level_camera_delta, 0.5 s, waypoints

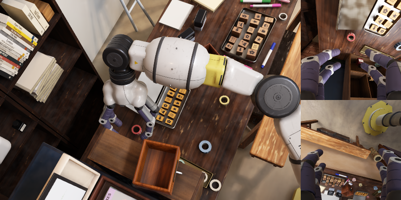R 713 1077 582, -19 98 2, -8 0 -100, 202, tips 29 -117 235, 29 116 235, -29 116 235, -29 -116 235. L -215 1155 375, -5 90 -44, 99 0 -10, 91, tips 29 64 235, 29 -53 235, -29 -53 235, -29 53 235. Camera 1279, -11 92 39, 99 12 0

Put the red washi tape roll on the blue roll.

R504500501500500499500i500500500m500500500r500500500 L500570501501500500463t500476483i500515477m500515477r500485477
